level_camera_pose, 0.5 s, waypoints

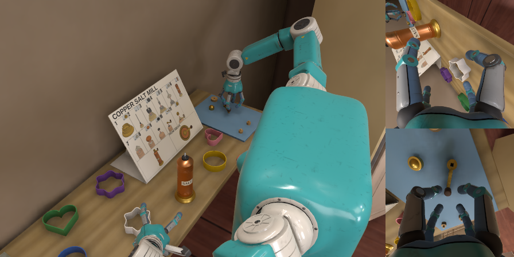R 183 816 1227, 0 100 0, 92 0 -40, 43, tips 0 -28 123, 28 0 123, 0 28 123, -28 0 123. L -90 787 551, 1 58 82, 52 69 -50, 105, tips 0 46 122, 73 0 123, 0 -73 123, -51 0 123. Base. Camera 1697, 1 62 79, 100 -1 0
R546704557500600500592500460043t500500500i500500500m500500500r500500500 L478697388501558582552569450105t500500500i500500500m500500500r500500500 B500500500

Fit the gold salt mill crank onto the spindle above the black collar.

R544711557500600500592500460022t500512500i491500500m500490500r508500500 L478697388502558582551569450106
